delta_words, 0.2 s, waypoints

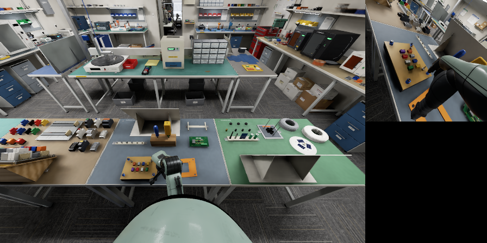R -138 723 326, -2 100 1, -58 -2 81, 83, tips 20 -13 147, 20 125 148, 8 53 90, -14 49 80. Base. Head 0 45. Camera 811, 0 71 71, 100 0 0

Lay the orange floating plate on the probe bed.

R right 6 away 4 cw 2 close 15t499511502i499488502m500500500r500500500 B500500500 E500500
